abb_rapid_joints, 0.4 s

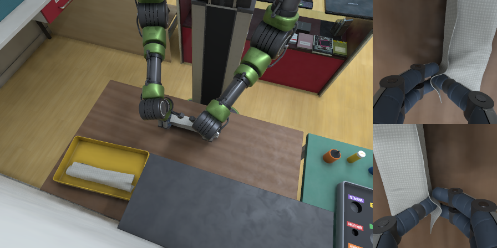R joints -17 -2 76 14 -113 20, 337 -118 48, -2 0 -100, 100 -4 -2, 0, tips 0 -5 142, 12 6 145, -12 6 145. L joints -24 3 71 14 -112 22, 347 74 47, -2 1 -100, -100 6 2, 0, tips 0 4 146, 12 -4 148, -12 -4 147. Torso joints 833. Base. Camera 763 120 902, -45 -16 -88, -29 96 -2
T_ROB_R: MoveAbsJ [-16.9,-1.7,76.1,13.6,-113.2,20.3], vmax, fine, tool0;
T_ROB_R: g_MoveTo 0.0;
T_ROB_R: Set_thumb [0.0,-5.1,142.4];
T_ROB_R: Set_index [11.5,5.7,144.8];
T_ROB_R: Set_middle [-11.5,5.5,144.7];
T_ROB_L: MoveAbsJ [-24.1,2.6,71.0,14.4,-112.4,21.8], vmax, fine, tool0;
T_ROB_L: g_MoveTo 0.0;
T_ROB_L: Set_thumb [0.0,4.3,145.8];
T_ROB_L: Set_index [11.5,-3.7,147.6];
T_ROB_L: Set_middle [-11.5,-3.7,147.2];
Set_torso [832.8];
Set_base [0.0,0.0,0.0];

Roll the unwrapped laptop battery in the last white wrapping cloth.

T_ROB_R: MoveAbsJ [-16.2,1.6,68.6,13.7,-111.8,19.0], vmax, fine, tool0;
T_ROB_R: Set_thumb [0.0,8.8,134.6];
T_ROB_R: Set_index [11.5,-5.5,139.6];
T_ROB_R: Set_middle [-11.5,-6.1,139.4];
T_ROB_L: MoveAbsJ [-23.3,6.2,62.8,14.6,-110.6,20.1], vmax, fine, tool0;
T_ROB_L: Set_thumb [0.0,-18.3,132.9];
T_ROB_L: Set_index [11.5,15.7,137.3];
T_ROB_L: Set_middle [-11.5,13.7,138.0];
